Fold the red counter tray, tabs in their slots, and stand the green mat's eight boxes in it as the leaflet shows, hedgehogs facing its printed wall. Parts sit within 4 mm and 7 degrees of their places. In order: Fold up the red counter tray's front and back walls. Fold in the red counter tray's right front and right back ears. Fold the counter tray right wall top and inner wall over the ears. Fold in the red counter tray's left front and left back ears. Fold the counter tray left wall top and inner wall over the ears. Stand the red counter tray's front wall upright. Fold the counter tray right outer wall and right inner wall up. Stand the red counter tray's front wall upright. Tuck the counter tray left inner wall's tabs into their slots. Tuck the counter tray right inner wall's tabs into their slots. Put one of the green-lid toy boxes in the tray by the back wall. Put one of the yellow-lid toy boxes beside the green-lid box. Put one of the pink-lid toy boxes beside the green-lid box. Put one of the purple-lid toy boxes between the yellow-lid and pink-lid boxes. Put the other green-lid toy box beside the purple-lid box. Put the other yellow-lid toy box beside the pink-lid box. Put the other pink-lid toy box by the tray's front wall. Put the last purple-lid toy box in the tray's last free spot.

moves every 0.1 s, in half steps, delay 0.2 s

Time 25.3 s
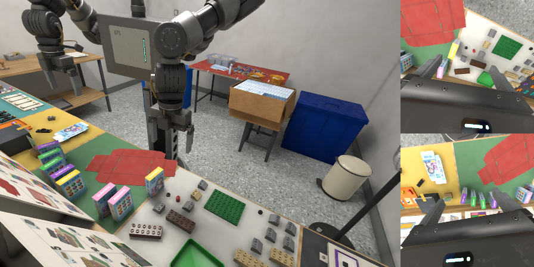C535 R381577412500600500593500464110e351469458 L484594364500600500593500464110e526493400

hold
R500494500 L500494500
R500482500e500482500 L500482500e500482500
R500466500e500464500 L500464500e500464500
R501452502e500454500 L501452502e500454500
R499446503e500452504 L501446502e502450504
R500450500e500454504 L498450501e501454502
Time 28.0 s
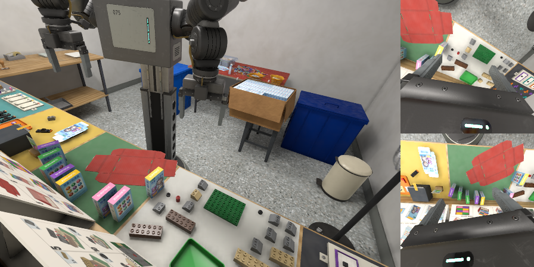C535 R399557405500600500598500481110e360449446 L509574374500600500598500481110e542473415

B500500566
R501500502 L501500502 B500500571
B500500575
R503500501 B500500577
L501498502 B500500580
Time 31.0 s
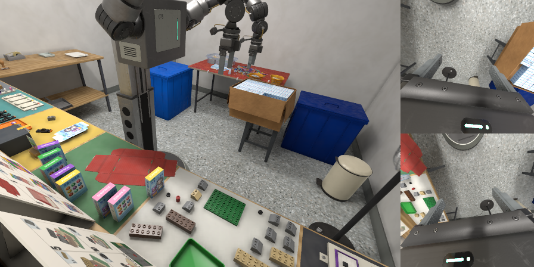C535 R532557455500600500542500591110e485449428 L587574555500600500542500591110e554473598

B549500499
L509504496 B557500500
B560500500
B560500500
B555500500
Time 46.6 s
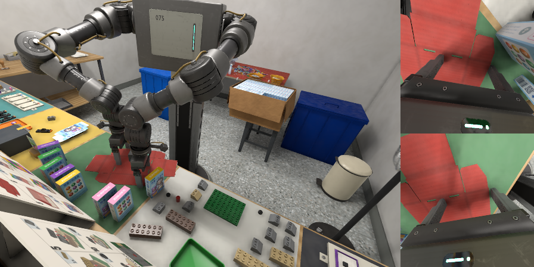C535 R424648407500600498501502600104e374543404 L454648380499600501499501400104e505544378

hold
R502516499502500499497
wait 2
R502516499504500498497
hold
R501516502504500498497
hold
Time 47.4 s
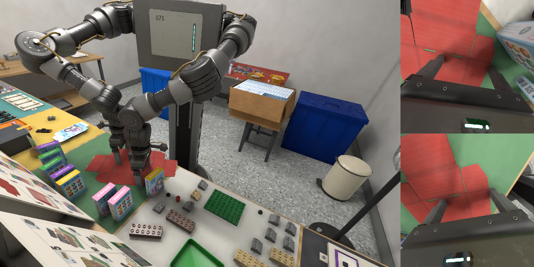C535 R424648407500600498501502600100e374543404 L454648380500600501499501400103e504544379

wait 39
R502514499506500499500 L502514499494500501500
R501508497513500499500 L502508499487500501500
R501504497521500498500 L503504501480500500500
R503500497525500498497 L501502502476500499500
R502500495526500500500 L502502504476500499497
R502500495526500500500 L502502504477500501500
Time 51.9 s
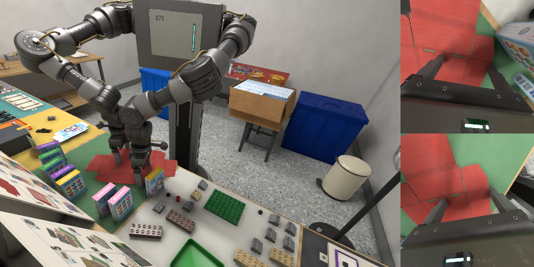C535 R424647407500600504501496600099e375542404 L454647380500600495499495400103e504543378

R502502495521500498497 L502504504481500502497
R502506495513500499497 L501508502489500500497e496512506
R503508497506500499497 L502510499496500500497
R501510497 L501510497497500499497
L500510496497500499497
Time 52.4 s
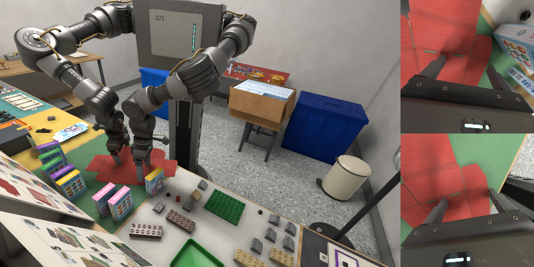C535 R424645407500598520500480598096e378540402 L454645381499598480499480402096e503543379

L502510495497500499497
L501510493496500500497
L501510493496500500500
hold
hold
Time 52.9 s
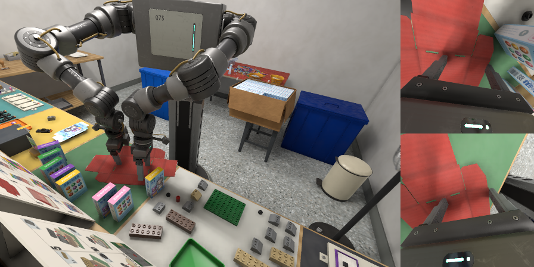C535 R424645406500598520500480598096e378540402 L454646381499598480499480402089e503543379

R501510497502502499514 L502508490496500500521
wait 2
L501512502
R500508489497500499500 L501512506504502498500
R499498492485500500500 L502500495514500498500
R499490494478500500500 L502490495523500499500
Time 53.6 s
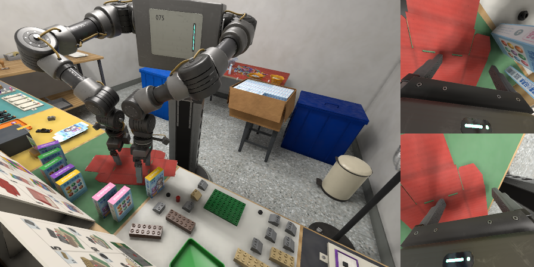C535 R425645408500598520501480598108e377540402 L454645381499598479499479402109e503543379

R503488501485500500500 L499488494515500500500
hold
R500498504
L498500501500500500500
hold
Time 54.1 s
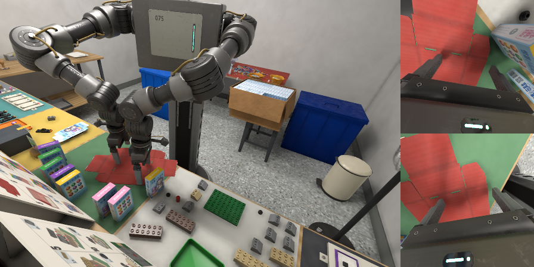C535 R425643407500600508501492600110e375539403 L455644379500600491499491400110e505542377

hold
L500512496513500501494
R502500499 L499520494522500500500
L501522497517500499500
L501520502
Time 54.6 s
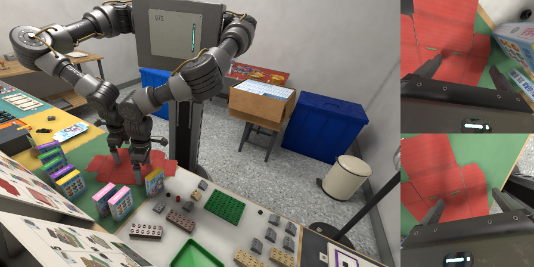C535 R424643407500600508501492600110e375539403 L454644379500600495499495400110e505542378

L500518504498498501500
L500514504
L500512504498500501500
hold
hold
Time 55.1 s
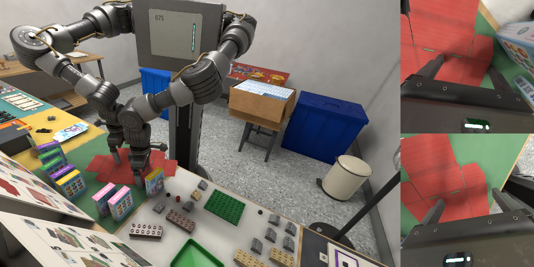C535 R425643407500600508501492600110e375539403 L454648379500600501500501400103e505545379

hold
L500512504498500501497
hold
hold
L501512502497500499497
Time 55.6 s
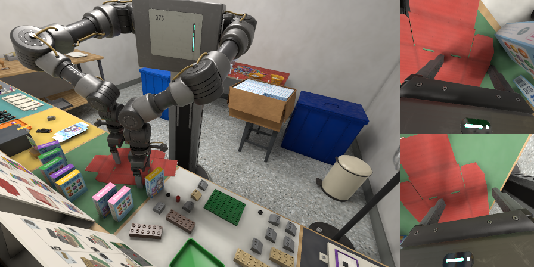C535 R425643407500600508501492600110e375539403 L454648379500600502500502400101e505545379

hold
hold
L501512502498500501500
hold
hold
hold
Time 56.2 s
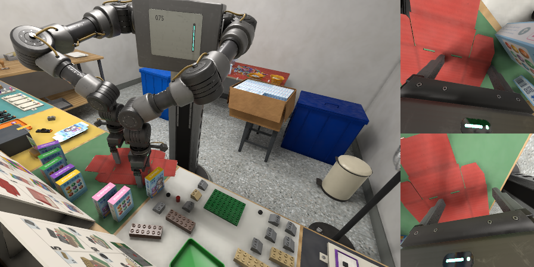C535 R425643407500600508501492600110e375539403 L454648379500600502500502400100e505545379

hold
hold
hold
hold
R500500500
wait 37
L501510502494500501500
L501508502489500500500
L501506502485500500500
L501504502483500501500
L501504502480500500500
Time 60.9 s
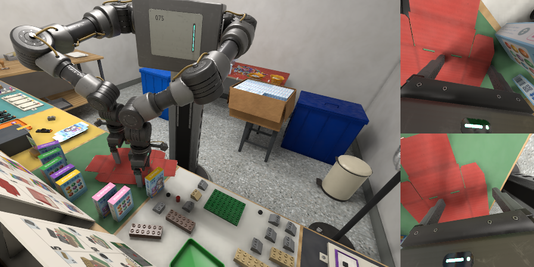C535 R425643407500600508501492600110e375539403 L454648379500600498500498400100e506545378

L500502504480500500500
L500502504478500500497
L500502504480500500500
L500506504485500500500
L502508504493500499497
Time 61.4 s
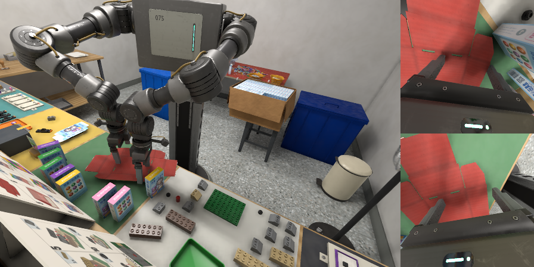C535 R425643407500600508501492600110e375539403 L454646380500599483500483401098e504544379

L501510502e493500503
L501512502498500501500
hold
hold
hold
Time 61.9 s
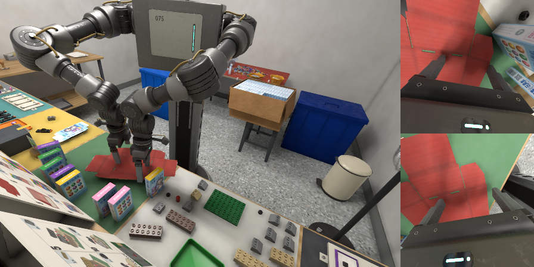C535 R425643407500600508501492600110e375539403 L454645380500598480500480402097e503543379

L501510502497500499513
hold
hold
hold
L500508511504500500500
L501496508517500499500
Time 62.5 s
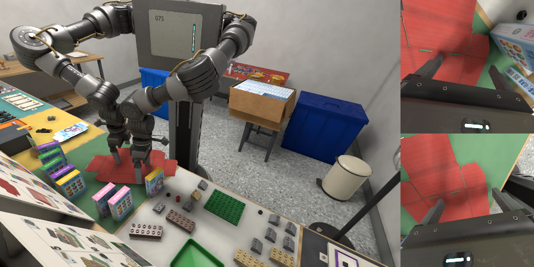C535 R425643407500600508501492600110e375539403 L454645379500598480500480402108e503543379

L501488502522500500500
L499488494512500502500
hold
L501500502500500500500
hold
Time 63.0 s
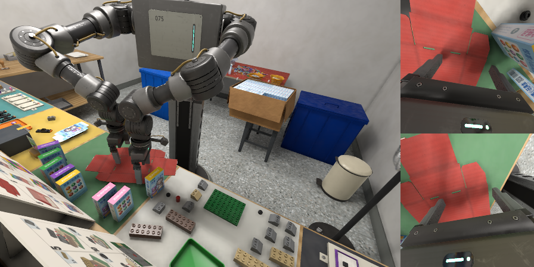C535 R425643407500600508501492600110e375539403 L454644380500600491500491400110e505542377

hold
R508502540494498501460e504508500 L493502499504500500500
R520504578489498500460e513520499 L488502498509500501500
R540504585487498499460 L487502501509498501500
R560504566489498500460 L487502501509498501500
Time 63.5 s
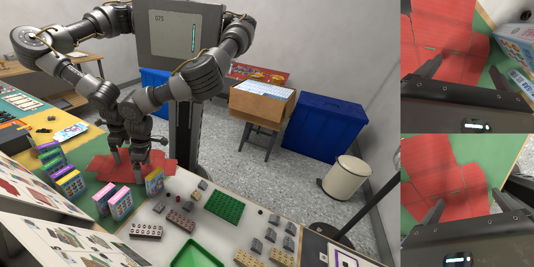C535 R425643410500600507500493600107e375539403 L454644380500600493500493400110e505542378

R579504538496498500460 L491506499509500501500
R583504517500500500460 L496508500509500501500
R554502505501500502460 L498506501
R520502502500500500465 L498504501
R501514497 L497508503502500499500
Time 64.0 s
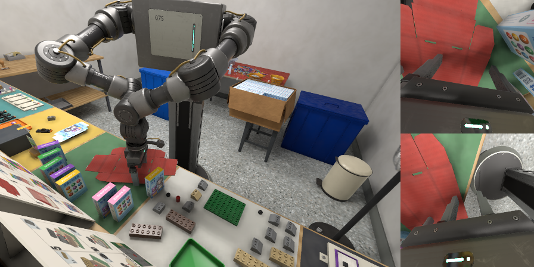C535 R441644424500600500499500600035e392547399 L451645380500600501500501400110e503543379

R498524494 L498516505504500498500
R500518489 L500514511
R500504485 L503504512
R502492488e502484495 L502492510
R501484491 L500484511
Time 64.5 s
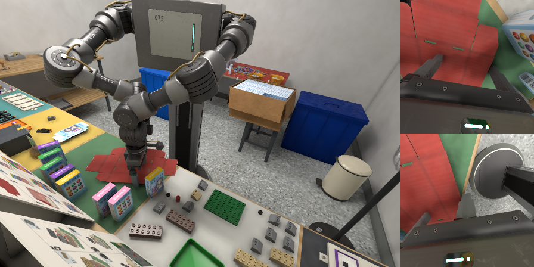C535 R444648423500600500499500600000e395550399 L451648381500600504501504400110e502545380

R500480489493500494500 L499478513504500500500
R501478487486500488500 L498474516509500501500
R501480482482502477500 L497474519513500501500
R502482480478502468500 L498474520515500500500
R500484474475504463500 L498474525520502500500
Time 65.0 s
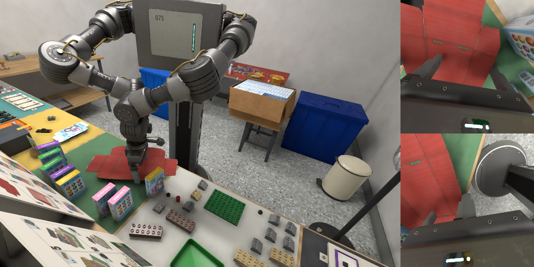C535 R444644421504600496499504600000e392547399 L451643383500600505501505400110e504543379

R499486472475506463500 L498476527520502500500
R499488468480508463500 L500484530515500500500
R498490464486506462500 L499490533511500500500
R498494464493504462500 L501494532
R499496466496502465500 L501496528e497494499
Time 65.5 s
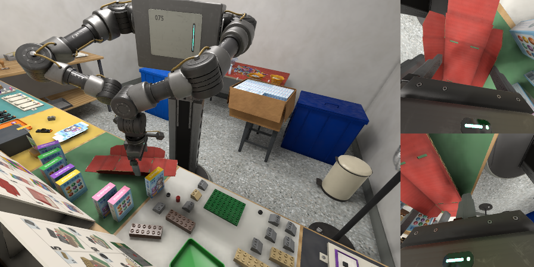C535 R444640416533592478506521598000e361554417 L451637388500598518501518402110e505541377

R500496470498502475500 L500498526e500500500
R500498474498500486500 L501502523500500500500e503504501
R501498482499500492500 L502512510489500500500
L500522496478500500500
R501500506 L499530492474500500500
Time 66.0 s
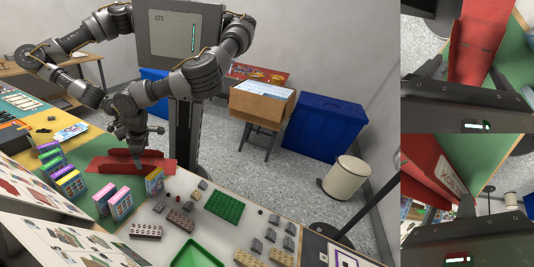C535 R444639408555580475513521597000e348558432 L451636396500598520501520402110e505541377

R501500517 L498532494475500502500
R501498528500500504500 L500532496483500505500
R495494535500500511500e501494493 L501528497494500511500
R474484537509496527500 L504526498500500515500
R447474533518490542500 L504524498501500517500
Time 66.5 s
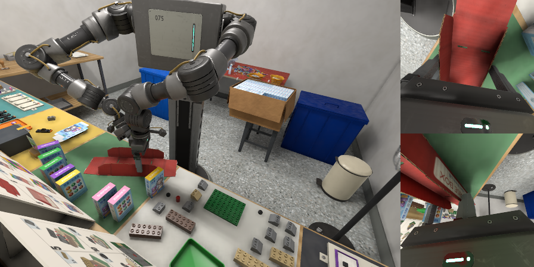C535 R444639410555580475514521597000e347558434 L451643394498600500501500400110e503544379

R427462512523490553500 L504522498501500513500
R418460491523492553500e578372387 L502518499503500507500
R440472486516496537500e556410428 L503516501
Re529462470
R491500499502500506500
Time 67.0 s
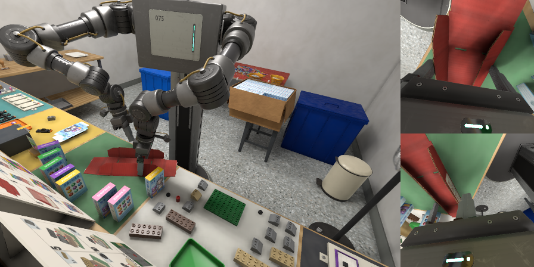C535 R431632416525596489501511599000e357537414 L451647394486599498501498400110e511548377

L502512504506500499500
hold
hold
hold
R499500498
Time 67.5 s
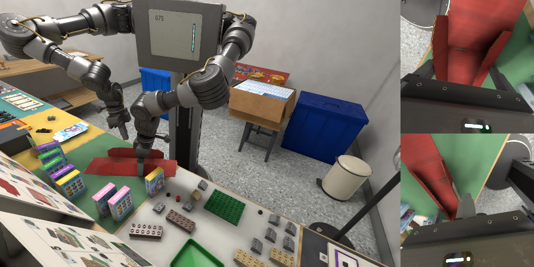C535 R427630415518598492500508600000e361533410 L451647394486599497501497400110e511549377

hold
hold
R500500459504498509500
R501498419508498518500
R503500401509498522500
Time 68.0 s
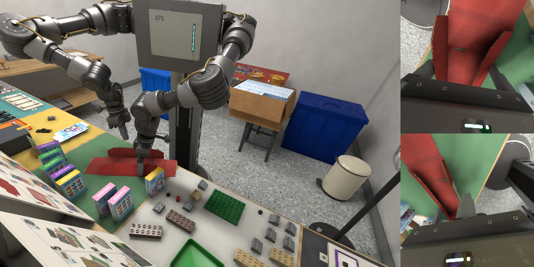C535 R427630415517598492500508600000e361532410 L451647394486599497501497400110e511549377

R503508410509498520500
R501528436506498515500
R500548465503498507500
R498560486
R498560494
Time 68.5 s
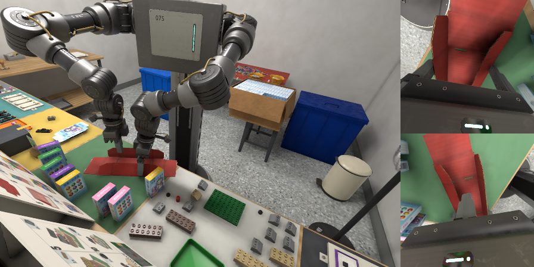C535 R428633394502600499497501600000e376528400 L451647394486599497501497400110e511549377

R499550498498500501500
R500536500
R500524500e509516501
R500516500e508508499
R499510498 L503506503
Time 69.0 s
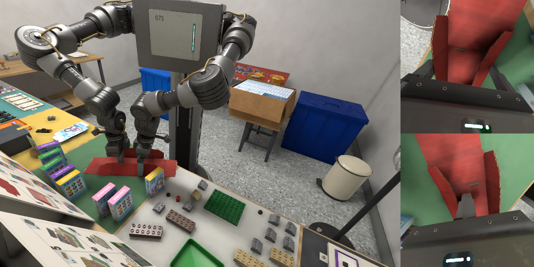C535 R427646393500600500497500600000e380539401 L451647394486599497501497400110e511549377

L503500501
L503500497506498499500
L503500492506496499500
L503504488504496500500
L502508488
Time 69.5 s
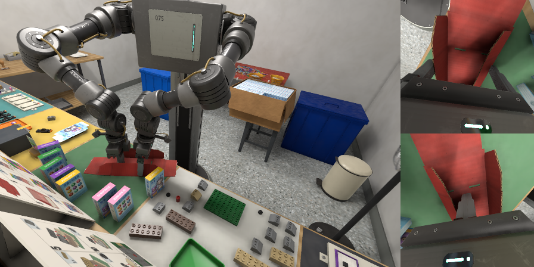C535 R427648393500600500497500600000e380539401 L451646393486599498501498400110e511548377

L501512493
L501510497
L502508499
hold
L500504500
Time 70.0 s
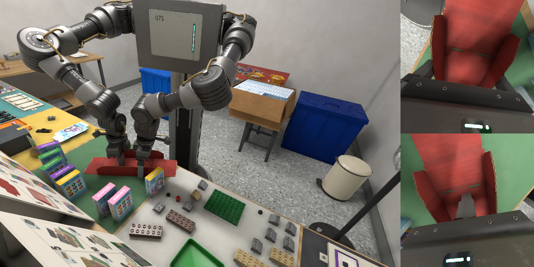C535 R427648393500600500497500600000e380539401 L451648392485599499503500400110e512549377

hold
hold
R499476498500500500540
R499444498500498500540
R497420497500498500540
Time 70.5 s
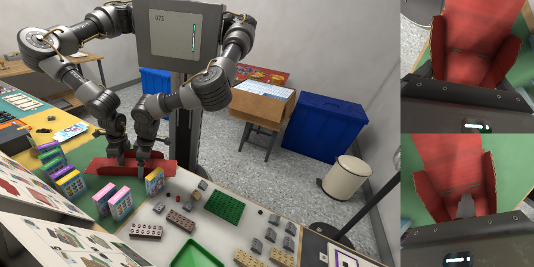C535 R427648393500600500497500600000e381539400 L451648392485599500503500400110e513549377

R494418501500500500540e486436497
R496446500500500500535e488452498
R497482499
hold
hold
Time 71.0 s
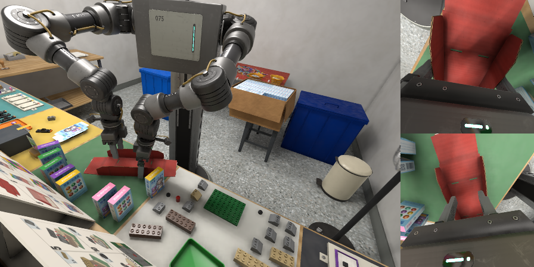C535 R427631392500600499496501600055e377526400 L451648392486599500503500400110e513550377

hold
hold
R499500503
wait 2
R500502500
hold
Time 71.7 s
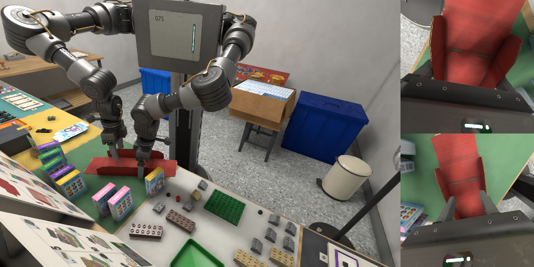C535 R426631393500600499496501600056e377526400 L451648392486599500503500400110e512550377

hold
R480498500500510500540 L499502498500500500495
R461498501500518500540
R452498501500522500540 L500504500500500500495e496494500
R452500501500522500540 L500504500500500500505e496494500
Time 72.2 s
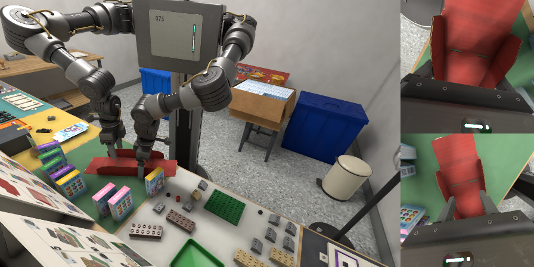C535 R424631392500600499501501600063e376526400 L451648392486599500503500400109e512550377

R452500501500522500500 Le496500502
R454504500500522500500
R465520500500518500500
R476542499500510500500
R488556497500504500500
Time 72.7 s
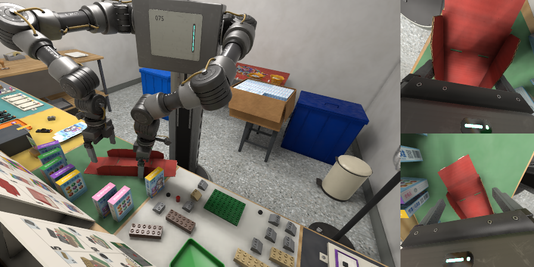C535 R411632393500600499521501598110e365526406 L451648392486599500503500400108e512548377

R497560497500502500500
R501550493
R502538490e514524496
R503520486500498500500e516506491
R505508485500492500500e514502492
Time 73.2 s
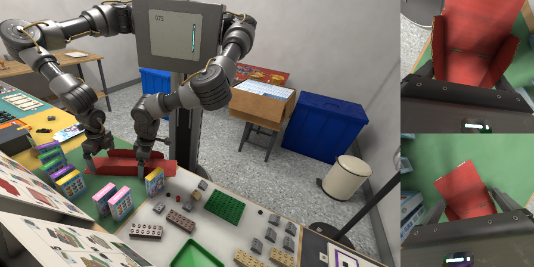C535 R409645392500600500524500597110e364536408 L451648392486599500503500400108e512548377

R510502487500482500500e512500493
R516500496500472500500
R520500500500466500500e512502493
R520500500498468501500e506514499
R511500500500480500500
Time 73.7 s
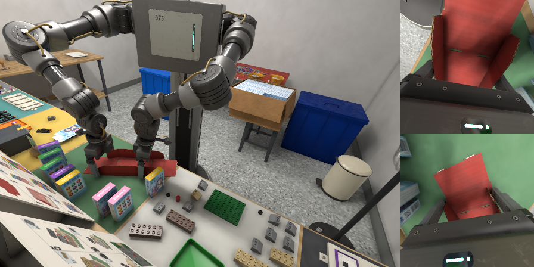C535 R412647389500600500508500600110e368537406 L451648392486599500503500400108e512548377

hold
hold
hold
R503500501498500501460
R503500503498500501460
R503500503500500500460
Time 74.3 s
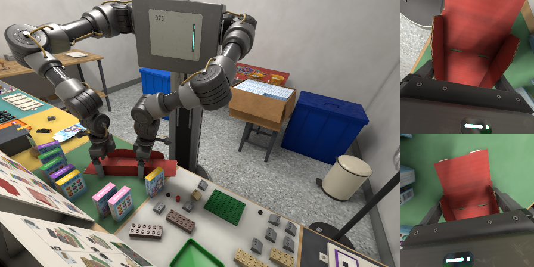C535 R414647389500600500496500600110e369538406 L451648392486599500503500400108e512548377

R503500501500500500490
R503500503500500500490
R508502503501500497490
R513500501501500493488
R520500500502500488500
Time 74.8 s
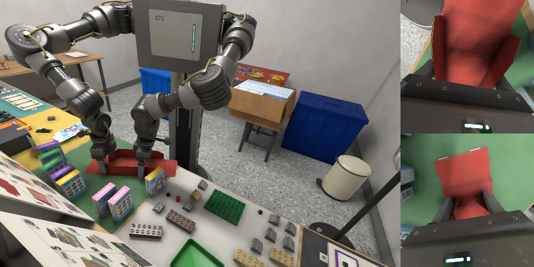C535 R414647390499600499496501600076e370539406 L451648392486599500502500400108e512548377

R527500502501500482500
R531498502501500478500
R535498500501500476500
R535496500501500476500
R537496500500498480500
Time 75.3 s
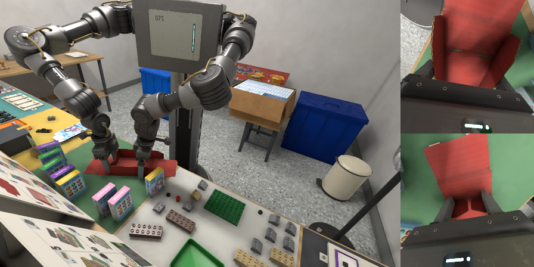C535 R420647390511599501496500600064e366540408 L451648392486599500502500400108e512548377

R526498500499500487500 L497504499500500500500
R513500501499500494500
R498500501500500500500
R475500498500500511500
R453500496499500522500
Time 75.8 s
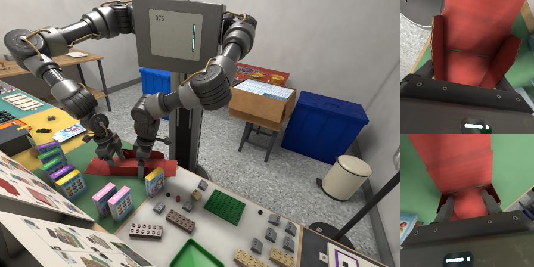C535 R427646391526597501496500600064e363543411 L451648392486599500503500400108e512548377

R436500497499500529500e513474484
R427498496500500530500
R431498497499500524500
R443498498500500515500
R465500500
